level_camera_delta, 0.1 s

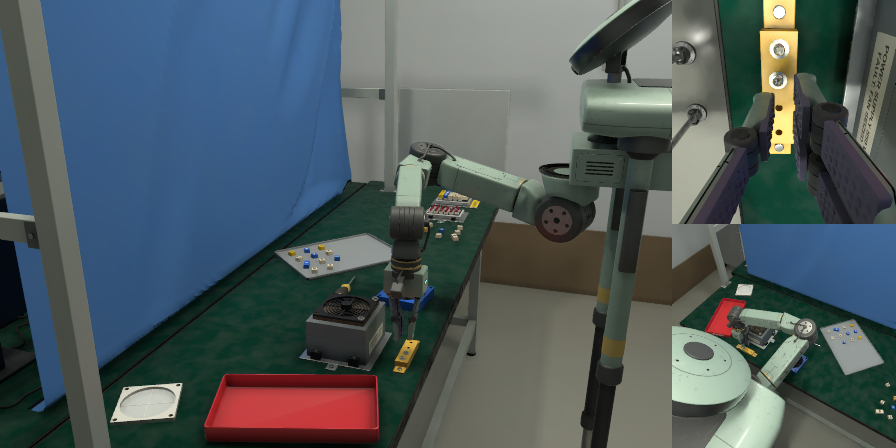R 137 645 1207, 0 100 0, -94 0 35, 12. Base. Camera 712, -1 31 95, 100 2 0

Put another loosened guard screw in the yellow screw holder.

R478444499500500500500 B500500500
